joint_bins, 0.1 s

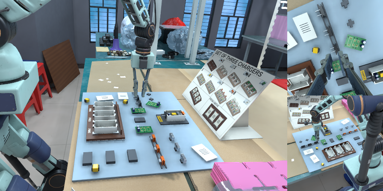R joints -1 47 27 98 -28 43 -41, 514 183 82, -1 0 -100, 99 -12 -1, 20. Torso joints 349. Base. Camera 290 -722 489, 24 88 -41, 97 -23 8

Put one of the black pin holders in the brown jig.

127 131 128 125 127 129 125 37 128 128 128 128
